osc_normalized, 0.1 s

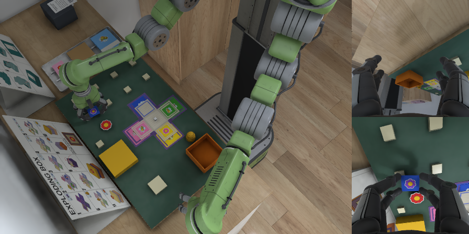R 592 -204 918, 0 0 -100, -99 17 0, 37, tips 18 -26 147, 18 27 146, -18 26 146, -18 -27 146. L 511 331 953, -29 -29 -91, 71 -71 0, 124, tips 18 70 147, 18 -70 147, -18 -70 147, -18 70 147. Base. Camera 727 509 2085, -27 -37 -89, -77 64 -3

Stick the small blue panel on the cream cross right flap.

[-0.112, 0.070, 0.005, 0.000, 0.004, -0.240, 0.66, 0.000, 0.000, 0.000, 0.000, 0.000, 0.000, 0.000, 0.000, 0.000, 0.000, 0.000, 0.000, 0.000, 0.000, 0.000, 0.000, 0.000, 0.000, -0.97, 0.000, 0.000, 0.000, 0.000, 0.000, 0.000, 0.000, 0.000, 0.000, 0.000, 0.000, 0.000, 0.000, 0.000, 0.000]
